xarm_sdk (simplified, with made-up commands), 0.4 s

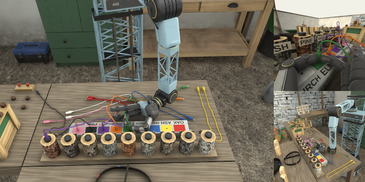R 735 -143 864, 48 -87 -9, -88 -48 -1, 5, tips 0 -15 158, 30 115 165, 0 13 161, -30 114 166. Camera 1418 -291 1751, -70 19 -69, 28 96 -1
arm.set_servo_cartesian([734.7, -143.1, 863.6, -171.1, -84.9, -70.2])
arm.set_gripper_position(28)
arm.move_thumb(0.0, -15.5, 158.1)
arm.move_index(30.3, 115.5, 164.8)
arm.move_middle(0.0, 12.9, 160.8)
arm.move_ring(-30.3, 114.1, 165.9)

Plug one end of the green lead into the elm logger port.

arm.set_servo_cartesian([735.8, -143.5, 866.2, -174.2, -86.2, -67.1])
arm.set_gripper_position(0)
arm.move_thumb(0.0, -8.5, 154.1)
arm.move_index(30.3, 118.5, 162.8)
arm.move_middle(0.0, 0.9, 153.8)
arm.move_ring(-30.3, 118.1, 162.9)
